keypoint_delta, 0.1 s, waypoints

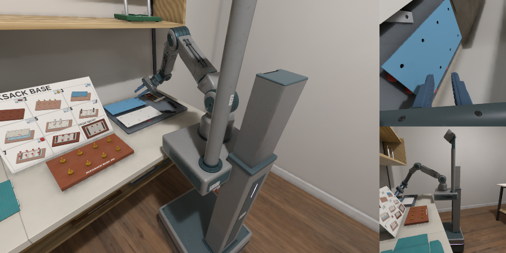R -309 502 1094, -79 56 -26, -55 -83 -10, 27. Base. Camera 593, 5 56 83, 100 -8 0

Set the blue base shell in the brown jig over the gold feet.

R500504548503493475513491460 B500500500
